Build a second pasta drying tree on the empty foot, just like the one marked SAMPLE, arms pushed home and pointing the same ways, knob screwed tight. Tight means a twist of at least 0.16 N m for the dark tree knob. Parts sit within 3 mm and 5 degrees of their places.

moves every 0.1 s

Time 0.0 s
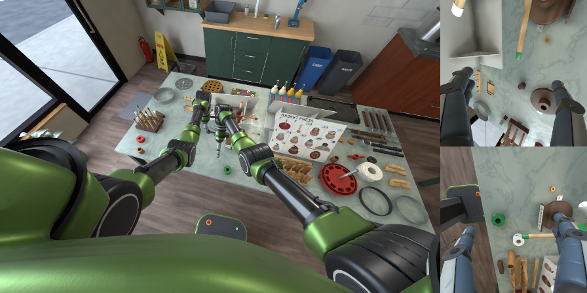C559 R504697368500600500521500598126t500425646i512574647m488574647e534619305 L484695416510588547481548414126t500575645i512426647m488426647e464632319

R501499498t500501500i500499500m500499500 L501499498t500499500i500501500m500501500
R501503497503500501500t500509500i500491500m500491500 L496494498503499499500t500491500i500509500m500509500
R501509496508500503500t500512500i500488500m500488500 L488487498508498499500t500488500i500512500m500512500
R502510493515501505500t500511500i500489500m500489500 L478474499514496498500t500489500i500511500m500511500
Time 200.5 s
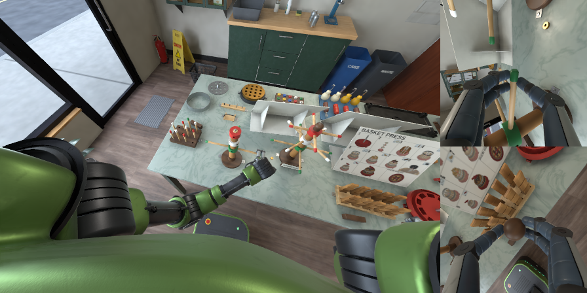C559 R698672253529584546539533414028t500477645i512522646m488522646e604644227 L557686345526550583481586453008t500513646i512487647m488489646e469654269

hold
L499502499501499502500
hold
hold
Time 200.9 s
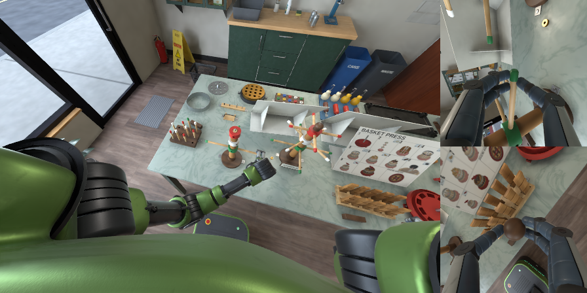C559 R698672253529584546539533414028t500477645i512522646m488522646e604644227 L557687345524550583479587454008t500513645i512487647m488489646e470654269

L498499500500500500500
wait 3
L498500499t500496499i500506498m500504499
L498501499t500501500i500501500m500501500
Lt500502500i500499500m500498500
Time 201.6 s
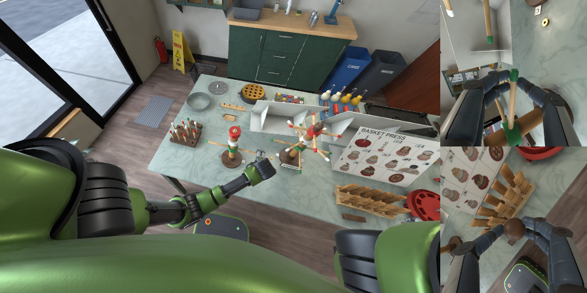C559 R698672253529584546539533414028t500477645i512522646m488522646e604644227 L557687345524550583479586454009t500513646i512487647m488488647e470654269

L498500499t500502500i500497500m500497500
L497496494t500503500i500496500m500496500
L496491488t500507500i500492500m500492500
L495487482t500509500i500492499m500491500
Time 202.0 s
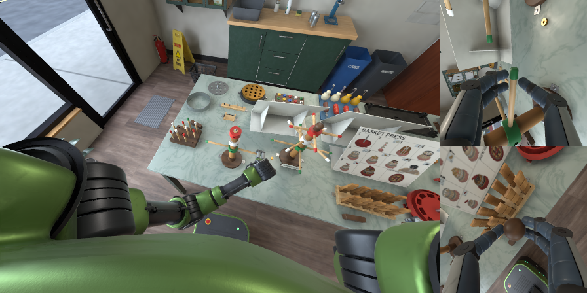C559 R698672253529584546539533414028t500477645i512522646m488522646e604644227 L556686344524550583479586454018t500518646i512482647m488484647e469654268

L493483481499499499500
L490478489497493496500
L488471502494487493500i500499500
L487465522491478489500
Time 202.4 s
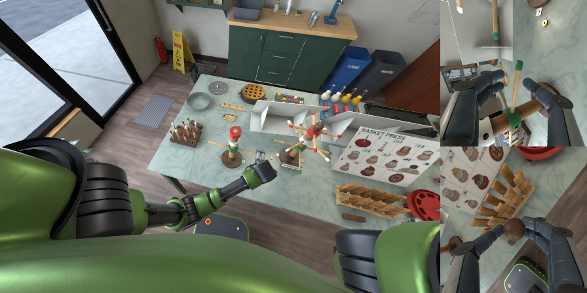C559 R698672253529584546539533414028t500477645i512522646m488522646e604644227 L554680340520552583485586450031t500524646i512477647m488477647e468655268

L485461539488472486500
L483462556486467483500
L480465566485464482500
L474470572485463483500
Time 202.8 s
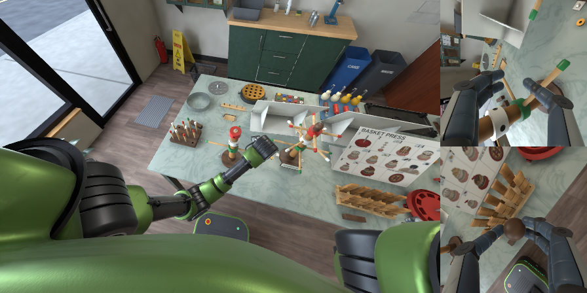C559 R698672253529584546539533414028t500477645i512522646m488522646e604644227 L548668356502562578520576439031t500524646i512476647m488477647e477651278

L468474573486464483500
L459478570486465484500
L450483566487466484500
L441488559487468485500
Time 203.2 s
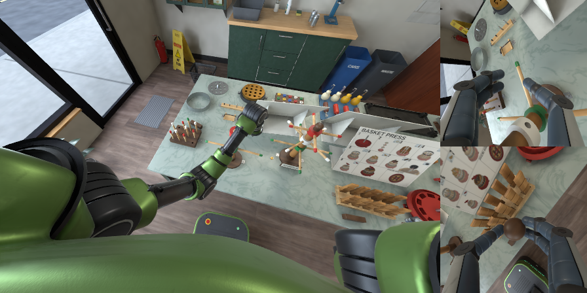C559 R698672253529584546539533414028t500477645i512522646m488522646e604644226 L536660380485576563558558443031t500524646i512476647m488477647e482643296

L434494552488470485500
L428499543488472486500
L423502536489473487500
L421505531489474487500
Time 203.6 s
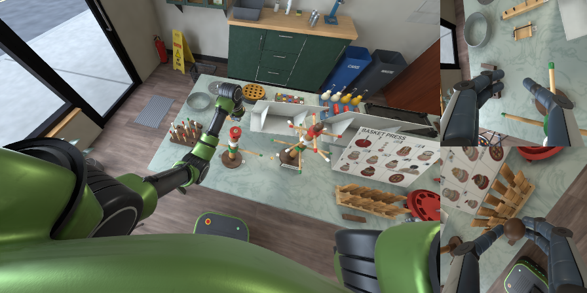C559 R698672252529584546539533414028t500477645i512522646m488522646e604644226 L513660396480587544583539461031t500524646i512476647m488477647e474639308

L419506527489474487500
L418507524488474487500
L417507522487474487500
L417507520487473487500
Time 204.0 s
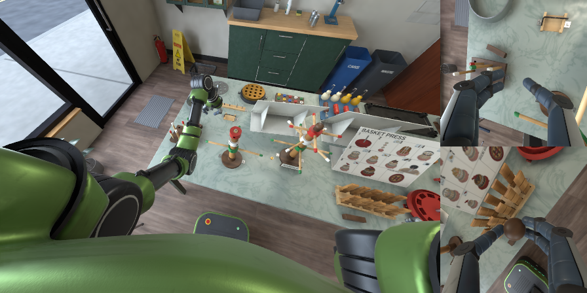C559 R698672252529584546539533414028t500477645i512522646m488522646e604644226 L487663405483595525596522484031t500524646i512476647m488477647e462637315

L417508519486473486500
L421510516487473486500
L428513514488475486500
L446518509491481489500
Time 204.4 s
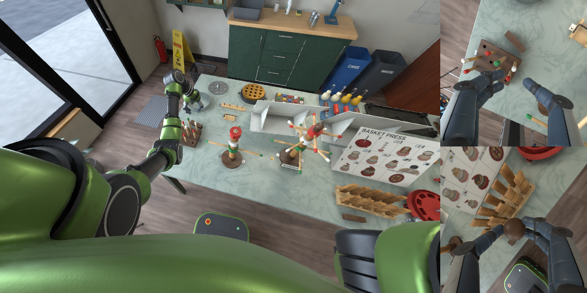C559 R698672252529584546539533414028t500477645i512522646m488522646e605644226 L461666411494600506599505513031t500524646i512476647m488477647e448632322

L464522505494488493500
L482518501
hold
hold
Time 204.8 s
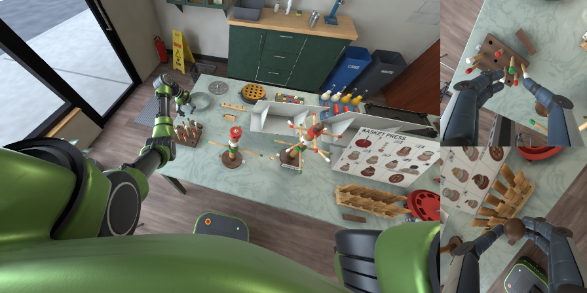C559 R698672252529584546539533414028t500477645i512522646m488522646e605644226 L452672412500600499597500523031t500524646i512476647m488477647e443630324

hold
hold
hold
L497507500
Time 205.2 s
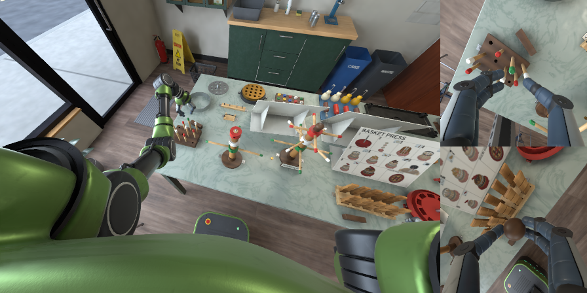C559 R698672252529584546539533414028t500477645i512522646m488522646e605644226 L452672412500600500597500523031t500524646i512476647m488477647e443630324

L496514500500499499500
L496520500
L498521499
L499520499501500500500
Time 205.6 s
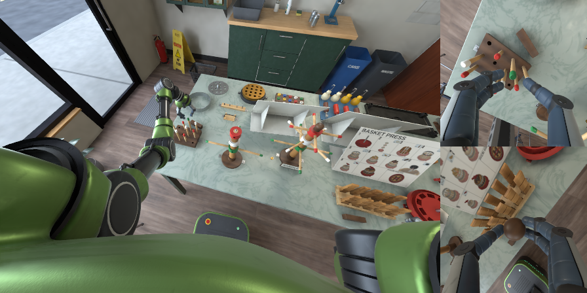C559 R698672252529584546539533414028t500477645i512522646m488522646e605644226 L451679413500600500597500524031t500524646i512476647m488477647e443631323

L499519499
L499517499
L499514499
L499509499
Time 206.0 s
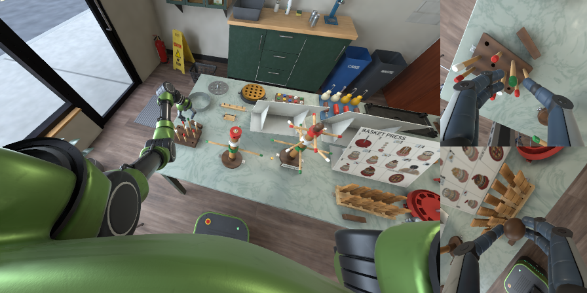C559 R698672252529584546539533414028t500477645i512522646m488522646e605644226 L451685413500600500597500523031t500524646i512476647m488477647e443631322

hold
hold
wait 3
Lt500495500i500504500m500504500
Lt500494500i500505500m500505500
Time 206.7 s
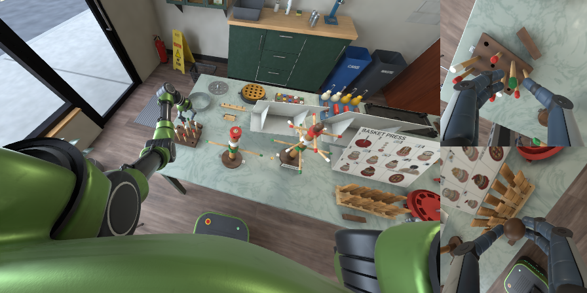C559 R698672252529584546539533414028t500477645i512522646m488522646e605644226 L451685413500600500597500523030t500524646i512477647m488477647e443631322

Lt500494500i500505500m500505500
Lt500494500i500505500m500505500
Lt500494500i500505500m500505500
Lt500494500i500505500m500505500
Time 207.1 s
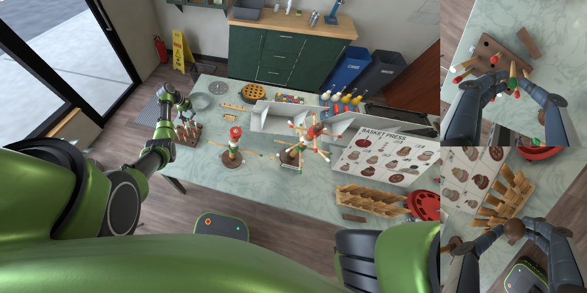C559 R698672252529584546539533414028t500477645i512522646m488522646e605644226 L451685413500600500597500523016t500516646i512483647m488484647e443631322

Lt500494500i500505500m500505500
Lt500494500i500505500m500505500
Lt500494500i500505500m500505500
Lt500498499i500501499m500501499
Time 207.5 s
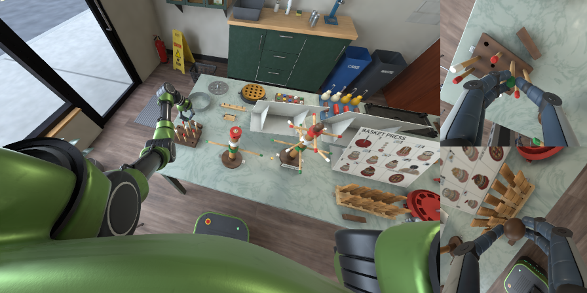C559 R698672252529584546539533414028t500477645i512522646m488522646e605644226 L451685413500600500597500523006t500510647i512488647m488488647e443631322

Lt500495497i500503498m500504498
Lt500492495i500505497m500506497
Rt500519493i500484494 L499498499i500506498
L499490499t500493497m500507497
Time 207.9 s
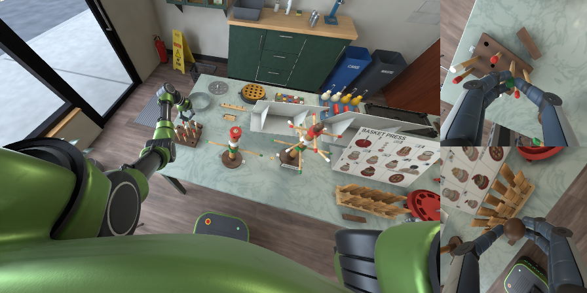C559 R698672252529584546539533414028t500477645i512522646m488522646e605644226 L451685413500600500597500523003t500508645i512489646m488488646e443631322

L499481499
L499471499
L500465500501500501500m500506498
L506460500506502504500
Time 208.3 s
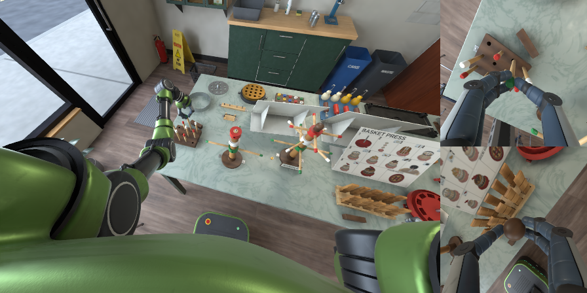C559 R698672252529584546539533414028t500477645i512522646m488522646e605644226 L451677413500600501597500524003t500509645i512489646m488488646e443631323

L514458500513505508500
L527458496521508512500
L539459491526510515500
L551461483528511514500
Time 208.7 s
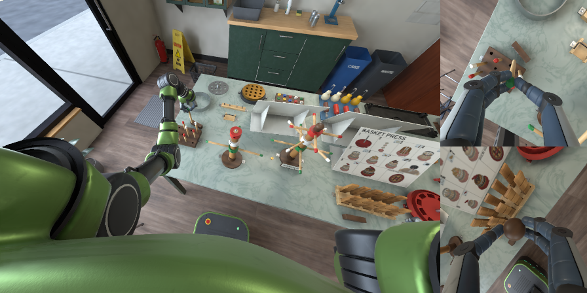C559 R698672252529584546539533414028t500477645i512522646m488522646e605644226 L459663412489597521598507517003t500509645i512489646m488488646e449637316

L559463477526512512500
L564468470523513508500
L567472467521513506500
L568476464518514503500
